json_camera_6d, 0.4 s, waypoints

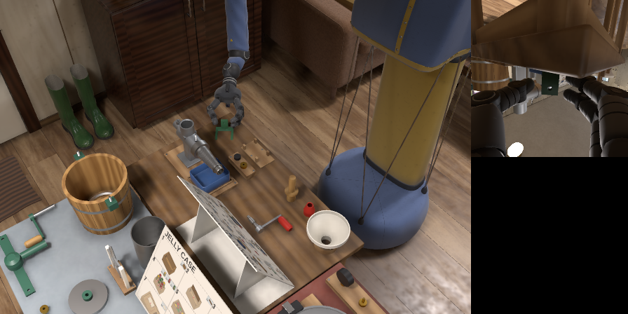R -44 -145 2215, -10 84 -54, 99 6 -9, 50, tips 0 -37 177, 15 36 178, -15 35 178. Base. Camera 1621, -3 -65 -76
{"arm": {"position": [-0.044, -0.145, 2.215], "rotation": [0.046, 0.547, 0.836, 0.994, 0.058, -0.092], "gripper": 0.050, "thumb": [0.000, -0.037, 0.177], "index": [0.015, 0.036, 0.178], "middle": [-0.015, 0.035, 0.178]}, "base": [0.000, 0.000, 0.000]}

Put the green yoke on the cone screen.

{"arm": {"position": [-0.044, -0.143, 2.215], "rotation": [0.045, 0.543, 0.839, 0.994, 0.060, -0.093], "gripper": 0.042, "thumb": [0.000, -0.031, 0.177], "index": [0.015, 0.031, 0.178], "middle": [-0.015, 0.030, 0.178]}, "base": [0.000, 0.000, 0.000]}
